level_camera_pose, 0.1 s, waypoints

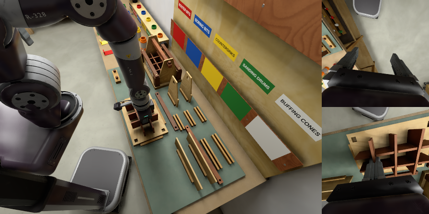R -74 591 326, -1 100 0, -38 -1 92, 5. L -613 379 595, 0 100 0, -99 0 13, 94. Base. Camera 679, 0 83 55, 100 0 0
R481648331499600500462499592005 L347595399500600500401500513094 B500500500

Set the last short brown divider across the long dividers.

R481651331500600500463500593000
